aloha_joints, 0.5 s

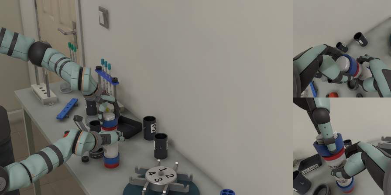R joints 8 12 -24 94 34 -34 67, 478 -39 936, 23 84 -50, 96 -27 0, 41, tips 13 13 104, 19 67 105, 3 66 105. L joints 66 9 -68 80 72 -127 148, 479 -34 1003, 0 0 -100, -87 -48 0, 51, tips 11 -9 104, 19 -72 105, 4 -72 105. Torso joints 386. Base. Camera 131 -1403 1712, 31 86 -41, 94 -34 -2
[1.149, 0.165, -1.191, 1.388, 1.258, -2.208, 2.585, 0.63, 0.011, -0.009, 0.104, 0.019, -0.072, 0.105, 0.004, -0.072, 0.105, 0.145, 0.213, -0.426, 1.639, 0.602, -0.590, 1.165, 0.51, 0.013, 0.013, 0.104, 0.019, 0.067, 0.105, 0.003, 0.066, 0.105, 0.386, 0.000, 0.000, 0.000]

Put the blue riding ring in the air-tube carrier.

[1.142, 0.165, -1.202, 1.381, 1.228, -2.168, 2.550, 0.66, 0.011, -0.008, 0.104, 0.019, -0.073, 0.105, 0.004, -0.074, 0.105, 0.146, 0.212, -0.426, 1.632, 0.601, -0.587, 1.164, 0.33, 0.016, 0.055, 0.087, 0.017, 0.039, 0.098, 0.003, 0.052, 0.101, 0.386, 0.000, 0.000, 0.000]
